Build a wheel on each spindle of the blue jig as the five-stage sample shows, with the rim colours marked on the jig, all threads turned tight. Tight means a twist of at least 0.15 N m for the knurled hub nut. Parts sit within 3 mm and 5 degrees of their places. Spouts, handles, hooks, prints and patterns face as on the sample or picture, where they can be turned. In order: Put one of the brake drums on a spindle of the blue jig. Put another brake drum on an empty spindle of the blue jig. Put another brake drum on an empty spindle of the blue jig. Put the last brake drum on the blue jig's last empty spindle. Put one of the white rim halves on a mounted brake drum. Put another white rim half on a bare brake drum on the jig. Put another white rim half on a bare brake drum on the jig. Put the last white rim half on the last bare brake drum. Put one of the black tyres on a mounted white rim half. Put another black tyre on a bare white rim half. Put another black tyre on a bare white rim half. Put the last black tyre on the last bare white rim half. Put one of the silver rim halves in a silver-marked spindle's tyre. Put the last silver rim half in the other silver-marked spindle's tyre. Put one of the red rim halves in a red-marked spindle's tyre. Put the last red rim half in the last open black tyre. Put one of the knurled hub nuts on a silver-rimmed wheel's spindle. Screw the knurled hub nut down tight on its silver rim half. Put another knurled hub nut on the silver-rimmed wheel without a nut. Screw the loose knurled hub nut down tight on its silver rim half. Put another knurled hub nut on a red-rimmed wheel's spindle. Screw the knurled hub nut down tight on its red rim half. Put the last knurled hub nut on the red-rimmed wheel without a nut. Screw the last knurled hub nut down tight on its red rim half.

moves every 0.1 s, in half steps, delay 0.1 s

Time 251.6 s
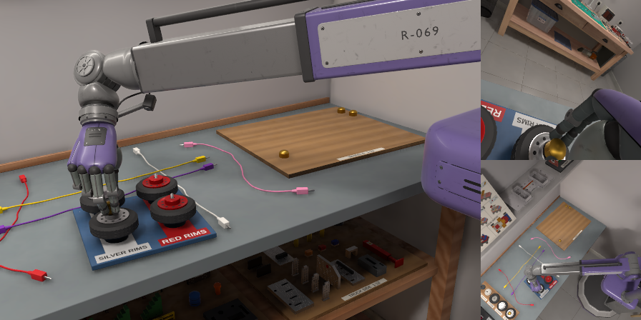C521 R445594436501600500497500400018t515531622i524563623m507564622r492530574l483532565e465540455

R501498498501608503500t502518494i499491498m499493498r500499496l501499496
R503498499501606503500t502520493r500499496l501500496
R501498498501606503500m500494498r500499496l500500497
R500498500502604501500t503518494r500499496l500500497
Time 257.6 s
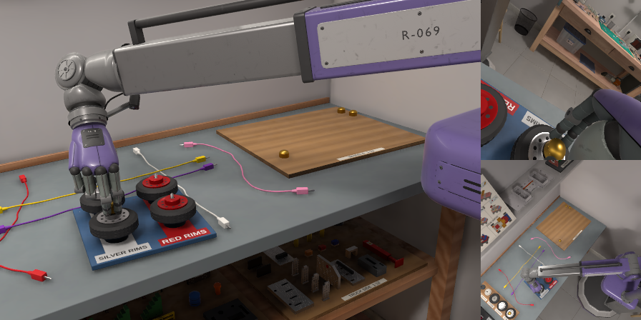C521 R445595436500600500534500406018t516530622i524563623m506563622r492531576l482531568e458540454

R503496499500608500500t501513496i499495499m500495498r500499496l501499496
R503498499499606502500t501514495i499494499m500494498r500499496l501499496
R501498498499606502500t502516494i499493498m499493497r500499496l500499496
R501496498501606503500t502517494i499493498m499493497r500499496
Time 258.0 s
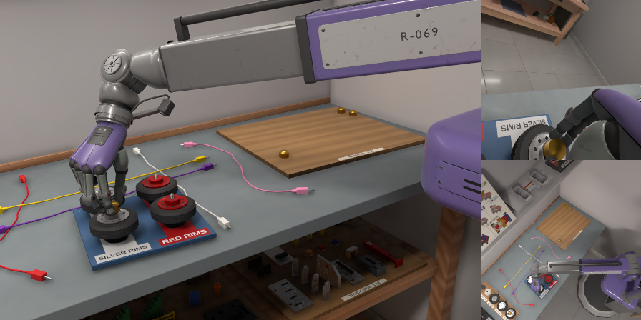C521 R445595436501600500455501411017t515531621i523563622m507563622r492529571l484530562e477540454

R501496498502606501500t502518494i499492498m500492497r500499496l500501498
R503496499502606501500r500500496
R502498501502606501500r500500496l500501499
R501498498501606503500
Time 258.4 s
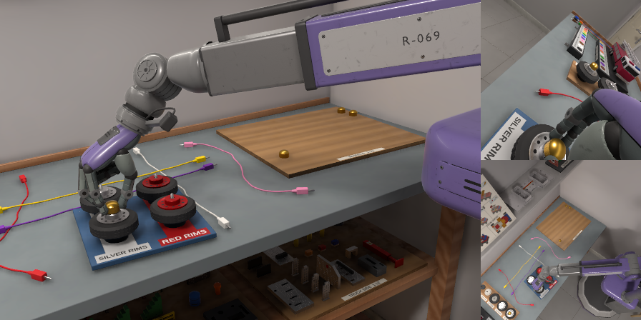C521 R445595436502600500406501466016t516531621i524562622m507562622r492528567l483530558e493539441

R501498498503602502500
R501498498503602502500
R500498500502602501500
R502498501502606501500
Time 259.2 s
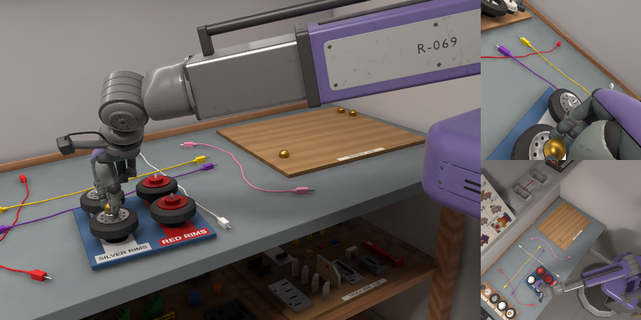C521 R445595436499600499460501592016t516531621i524563622m507563622r492528565l483531557e485539411

R502498501502606497500
R502498501501606498500
R502496501499606497500
R502496501499596497500t501509497i499496499m499496499
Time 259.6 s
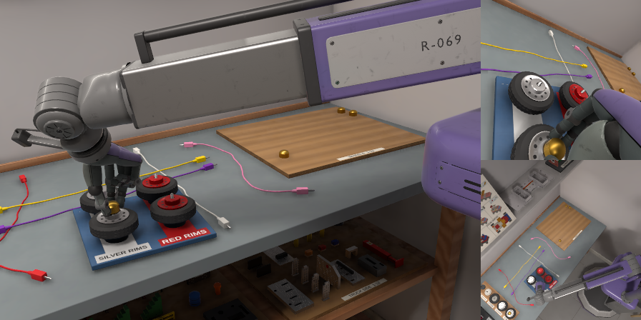C521 R445595436499600500534500594016t516531621i524562622m507563622r492528565l483531557e465540408

R502498501499578497500t500501500i499500500m500501500r500500501
R503496502499552497500t500499500i500501500r500500501
R503496502499524497500r500500499
Rt500500499i500501500m500501500r500500499
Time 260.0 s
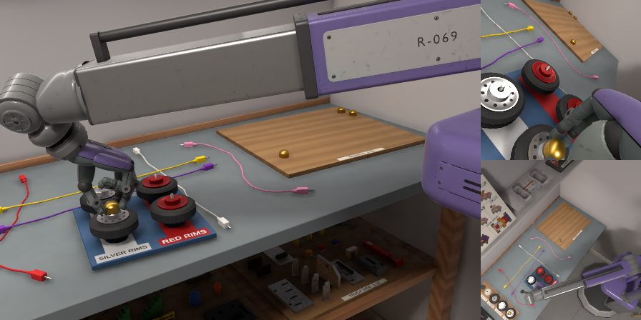C521 R445595436499600500579500561019t516529622i523564623m507564622r492528566l483531557e451540414

Rt501500500i500501500
Rt501498500i500503500m500503500
Rm500503500
R502498501500488500500t500498499
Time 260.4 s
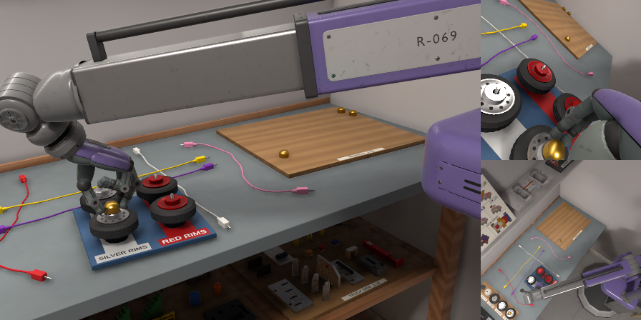C521 R445594436500600500581500559024t516527622i524566623m507566622r492528565l483531557e450540415

R500498500500466500500t500499500i500501500m500502500r500500503l500500502
R501498498499438502500t499500500i500502500r500500505l499501505
R503498499499414502500m500502500r499502508l500500505
R504498500502400501500t499500500r499502508l500501509
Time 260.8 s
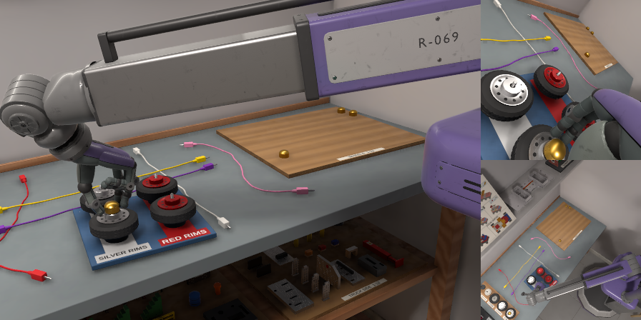C521 R445595436500600499558501581027t516526622i524568623m507568622r492528569l482531561e455540411

R502498501502396501500i500501500r499502507l500501508
R500498500501394503500
R502498501499394502500
R503498499501394503500l500500502
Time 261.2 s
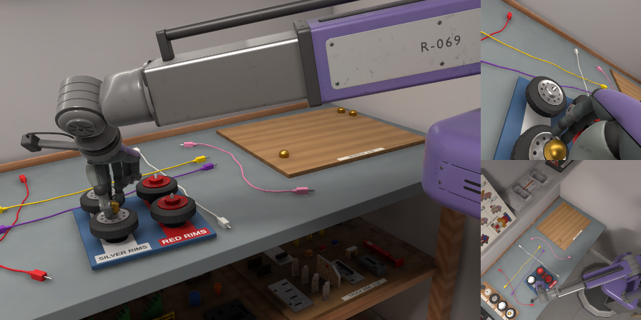C521 R445595436501600500488501599028t515526622i524569623m507570622r491531578l482532569e474540408

R503498499501392503500
R503498499499394502500
R502498501499394502500
R502496501498396503500
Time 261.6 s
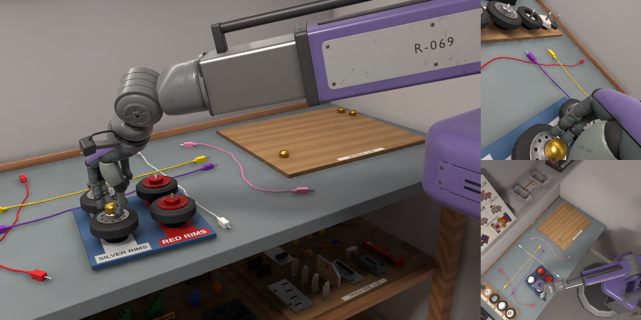C521 R445595436502600500422501563028t515526622i524569623m507570622r491531578l482532570e491539416

R502496501498398503500l500501501
R502496501498396503500
R501496503498396503500
R501496503498394503500
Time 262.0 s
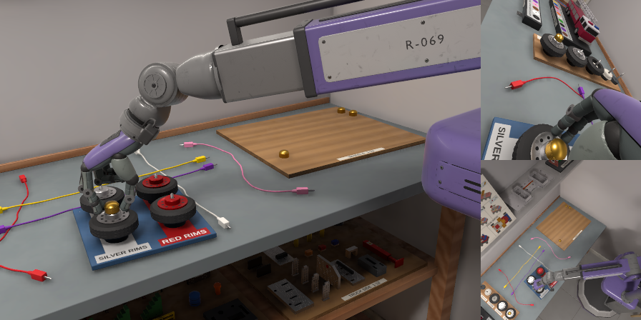C521 R445595436501600501400501494028t515526622i524569623m507570622r491531578l482532570e496539432

R501496503497394501500
R502498501497394501500
R502498501497392501500
R502496501498394499500
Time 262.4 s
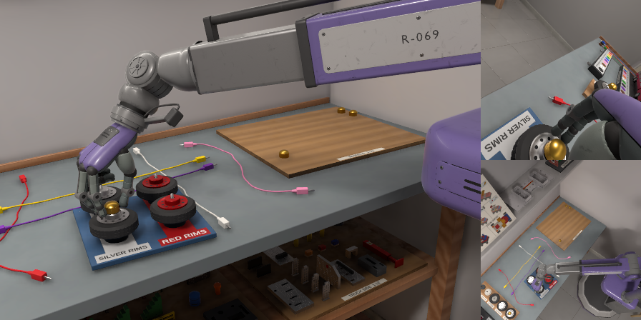C521 R445595436500600501431501428028t515526622i524569623m507570622r491531578l482532570e487540448

R502496501498392499500
R502496501498392499500
R502496501498392499500
R500496500499402497500t500503500i500499500m500498500
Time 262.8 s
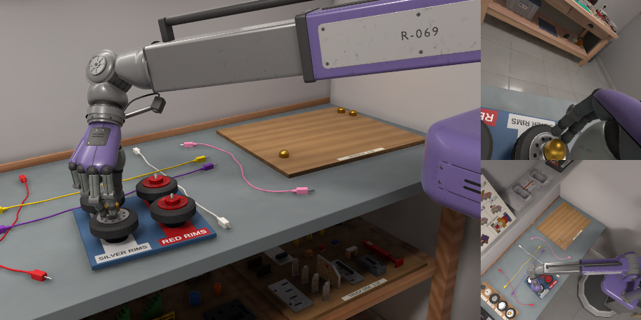C521 R445595436499600501501501400028t515526622i524569623m507570622r491531578l482532570e468540455

R502498501499422497500t500504500i500497500m500496500
R503496499499446497500t500504500
R503496499499474497500t500504500i500497500m500496500
R501496498501502498500t500499500i500497500m500496500
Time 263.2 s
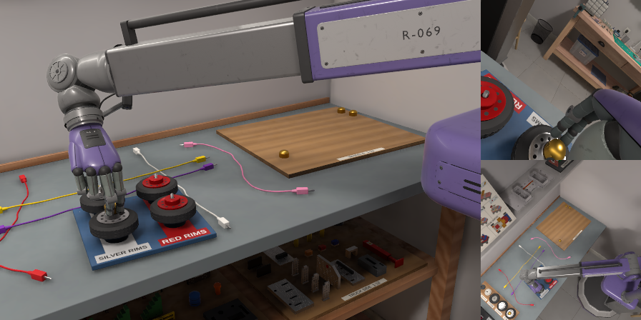C521 R445595436499600500549500413023t515528622i524567623m507566622r491531578l482532570e453540452

R501498498500530500500
R503498499500558500500i500497500m500501500
R502498501500584500500t500507498i499500500m499498499r500500499l501500500
R502498501500602500500t501514496i499497499m499495498r500499496l501499497
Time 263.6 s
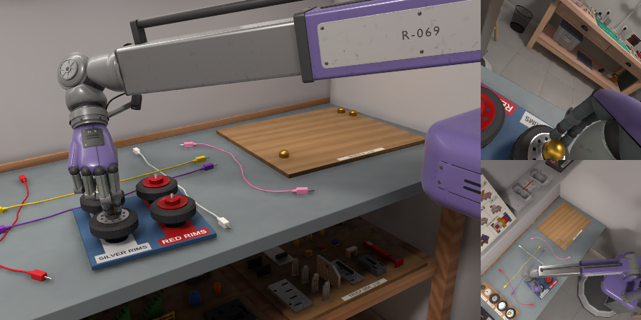C521 R445595436500600500523500403021t515528622i524563623m507564622r491531578l482532570e457540453

R503498499499606502500t502520494i499493498m499491497l501499496
R503498499499606502500i499492498r500499496l502499496
R503496499499606502500t502518494i499492498m500492497r500499496l502500496
R501496498501606503500r500499496l502500496
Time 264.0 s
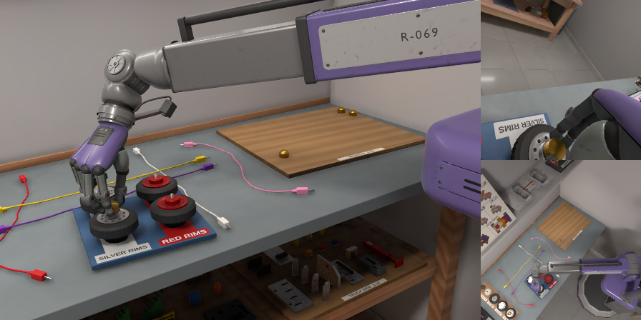C521 R445595436501600500458501409016t515531621i523563622m506562622r491530575l483531566e476540454

R501498498501606503500r500499496l501499496
R503498499502608501500r500499496l500499496
R503498499502606501500r500499496l500499496
R501498498502604501500t501518493r500499496
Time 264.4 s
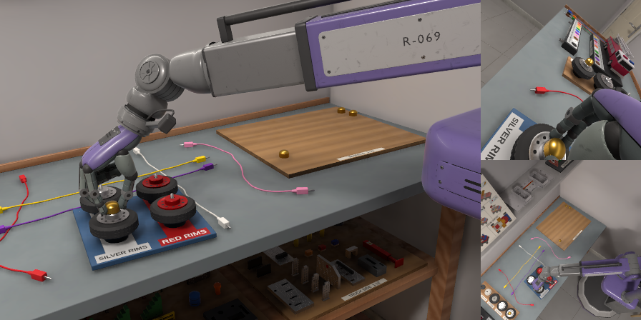C521 R445595436501600500404501472016t515531622i523563622m506562622r492529570l483530560e492539442

R501498498501602503500r500500496l500501498
R501498498501602503500
R500498500502604501500r500500497
R500498500503606499500
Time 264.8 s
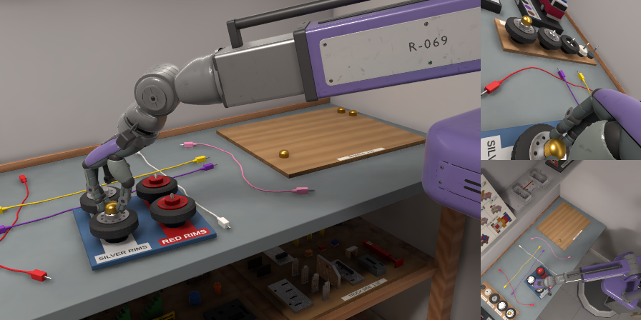C521 R445595436501600499410501544016t514532621i523563622m506563622r492528566l483531557e496539425

R502498501503606499500t503517494r500500497
R502498501503608499500
R502498501503608499500
R501498503503606499500
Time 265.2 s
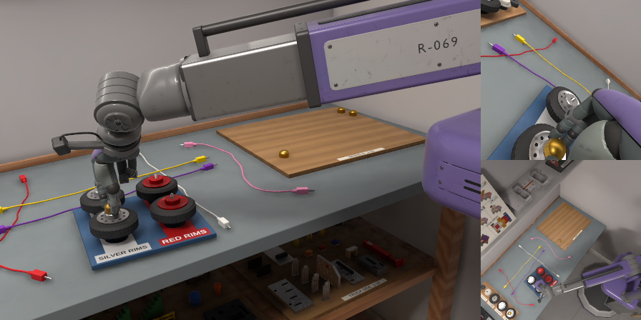C521 R445595436500600499465501594016t515531621i524563622m506563622r492528565l483531557e485539411

R501498503501606498500
R502498501501608498500
R502498501501606498500
R502498501499600497500t501511496i499495499m500495498
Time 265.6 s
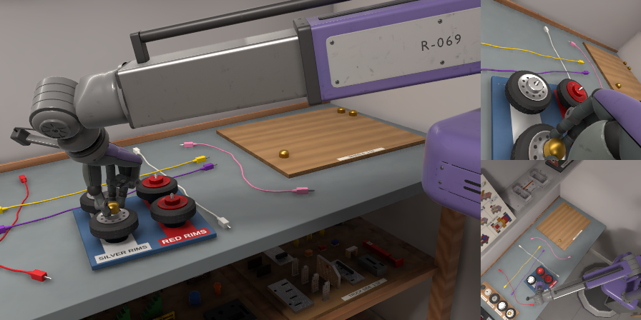C521 R445595436499600500539501592016t515531622i524563622m506562622r492528565l483531557e466540408

R502496501499582497500t500502500i500499500m500499500r500500499l501500500
R502496501499558497500t500499500i500501500m500501500r500500501l501500500
R503498502499530497500r499500500l500500501
Rt500500499i500501500m500501500r500500499l499500500
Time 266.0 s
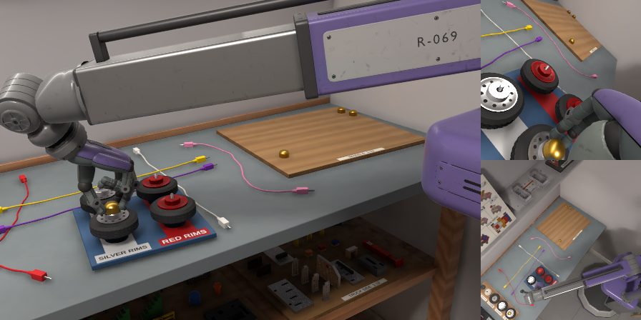C521 R445595436500600500580500560020t515529622i524564623m506564623r492528565l483531556e451540414

R502498501t500500499i500501500m500501500r500500499
Rt501498500i500503500m500503500
Rt501497500l501500500
R503498499500498500500t501498500i500501500
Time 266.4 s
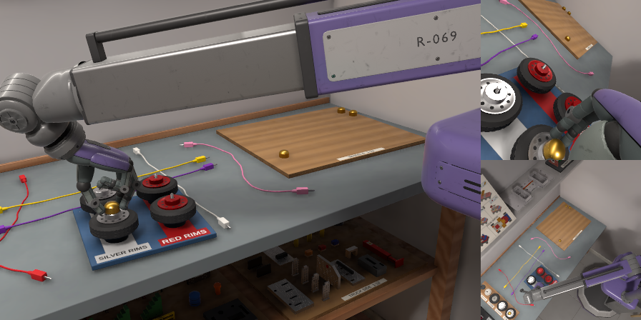C521 R445595436500600500581500559023t515527622i524566622m506566622r492528565l482531556e450540415

R503498499500482500500i500501500m500502500r500500503l500500502
R502498501500458500500i500501500m500502500r500501506l500500505
R502498501499430502500i500502500m500502500r500500506l500500507
R502498501501408503500r499502508l500500510
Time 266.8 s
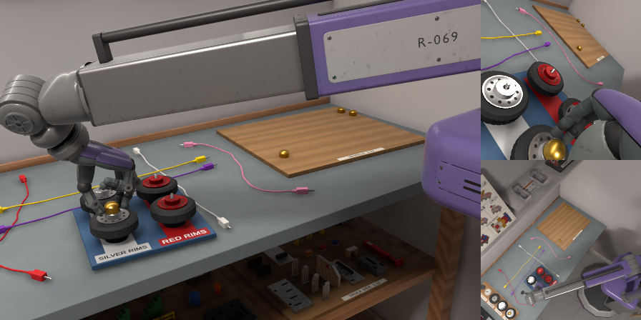C521 R445595436501600500567500574027t516526621i524568622m506568622r492529569l483531559e452540413

R503498499501398503500m500501500r500501504l500500507
R503498499502394501500i500501500r500501503l500500505
R502498501502394501500r500501502
R500496500501394503500l500501503
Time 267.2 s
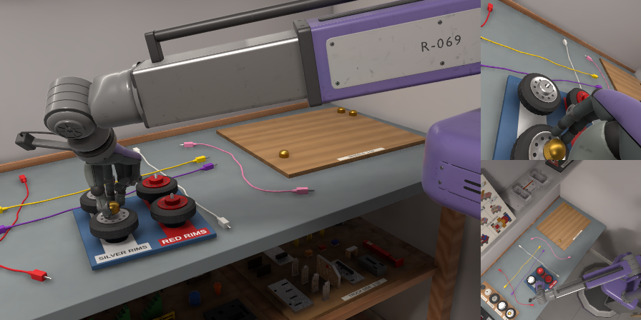C521 R445595436501600500510500599028t516526621i524569623m506569622r492530575l483531567e470540408

R501496498499394502500r500501502
R503498499499394502500
R503498502499394502500l500501502
R503498502498394503500
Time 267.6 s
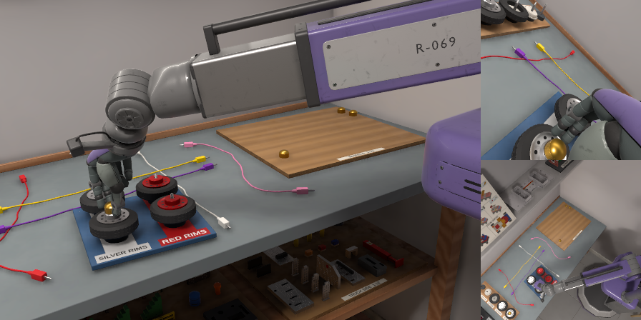C521 R445595436502600500431501573028t516526621i524569623m506569622r492531578l482532570e489539414

R502496501498396503500
R502496501498398503500
R501496503498398503500
R501496503498396503500
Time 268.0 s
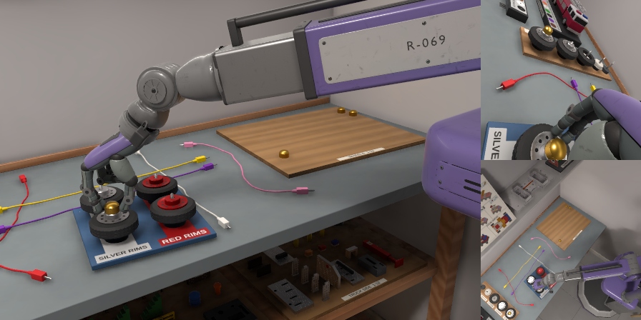C521 R445595436501600501400501507028t516526621i524569623m506569622r492531579l482532570e496539429

R499496502498394503500
R500496500497394501500
R502498501497394501500
R502498501497394501500
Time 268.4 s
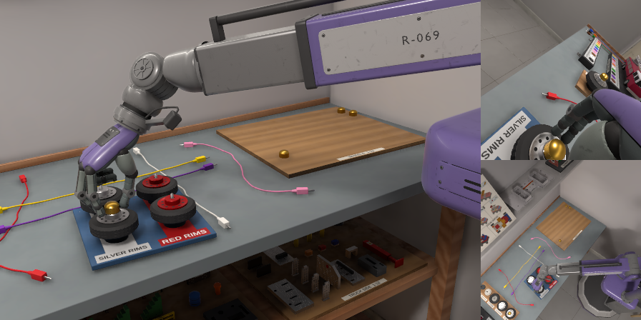C521 R445595436500600501422501437028t516526621i524569623m506569622r492531579l482532570e489540445

R502496501498394499500
R502496501498392499500
R502496501498394499500
R502496501499394497500i500502500
